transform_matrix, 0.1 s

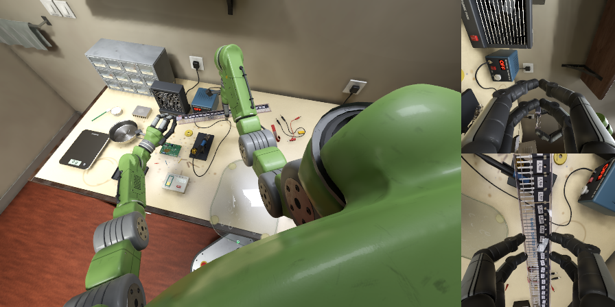R 574 -328 219, 0 -1 -100, 93 -37 0, 37, tips 18 -27 145, 18 26 145, -18 26 146, -18 -27 146. L 683 -93 215, 55 -84 0, 0 0 100, 0, tips 18 7 146, 18 -6 146, -18 -4 144, -18 9 146. Head -32 60. Camera 92 -36 842, 42 -26 -87, -52 -85 0
right matrix: 0.371 0.929 -0.003 0.574 0.929 -0.371 -0.006 -0.328 -0.006 -0.001 -1.000 0.219; gripper: 0.037; thumb: 0.018 -0.027 0.145; index: 0.018 0.026 0.145; middle: -0.018 0.026 0.146; ring: -0.018 -0.027 0.146
left matrix: 0.837 0.003 0.547 0.683 0.547 -0.002 -0.837 -0.093 -0.001 1.000 -0.003 0.215; gripper: 0.000; thumb: 0.018 0.007 0.146; index: 0.018 -0.006 0.146; middle: -0.018 -0.004 0.144; ring: -0.018 0.009 0.146
head: -0.552 1.052

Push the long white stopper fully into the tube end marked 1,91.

right matrix: 0.371 0.929 -0.002 0.574 0.929 -0.371 -0.003 -0.324 -0.003 -0.001 -1.000 0.220; gripper: 0.022; thumb: 0.018 0.010 0.127; index: 0.018 -0.022 0.116; middle: -0.018 -0.023 0.116; ring: -0.018 0.023 0.115
left matrix: 0.838 0.003 0.545 0.681 0.545 -0.002 -0.838 -0.097 -0.002 1.000 -0.004 0.215; thumb: 0.018 0.004 0.145; index: 0.018 -0.003 0.145; middle: -0.018 -0.004 0.145; ring: -0.018 0.004 0.144
